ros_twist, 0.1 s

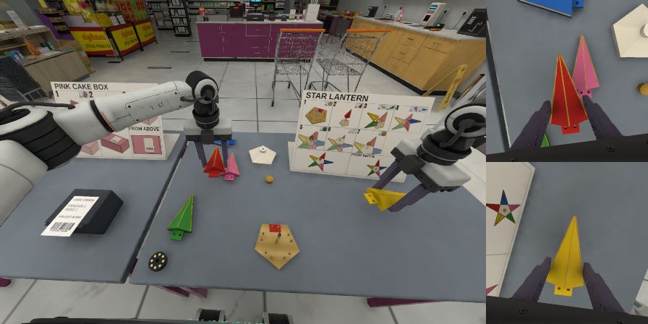R 428 -407 84, 0 0 -100, -99 -11 0, 62. L 538 118 87, 1 0 -100, 7 -100 0, 62. Base. Camera 151 3 497, 70 3 -72, 4 -100 0

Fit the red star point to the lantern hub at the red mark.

right_twist: {linear: {x: 0.000, y: 0.000, z: 0.000}, angular: {x: 0.00, y: 0.00, z: 0.00}}
right_gripper: {position: 0.057}
left_twist: {linear: {x: -0.137, y: -0.205, z: 0.007}, angular: {x: 0.06, y: -0.03, z: -0.04}}
left_gripper: {position: 0.057}
cmd_vel: {linear: {x: 0.000, y: 0.000}, angular: {z: 0.00}}
